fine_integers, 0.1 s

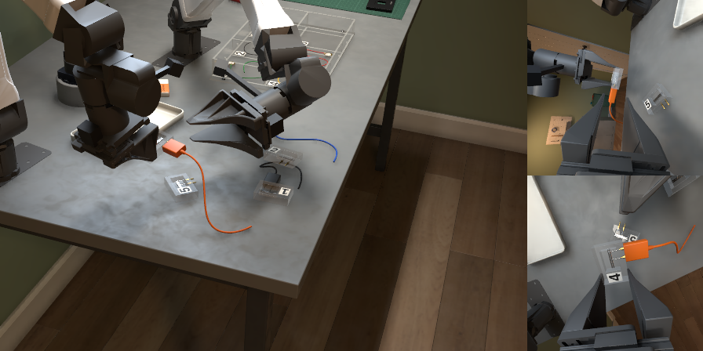R 318 -234 97, 4 24 -97, 99 -16 0, 39. L 364 -151 111, -42 -88 -23, 2 24 -97, 34. Camera 948 -1091 746, -36 75 -55, 88 47 5
31825,-23450,9702,-22613,-19239,-2846,3908,36415,-15085,11143,-4027,-22006,17095,3410

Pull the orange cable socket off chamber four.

31832,-23452,9696,-22614,-19240,-2841,2907,36520,-15256,11177,-4026,-22006,17091,3410
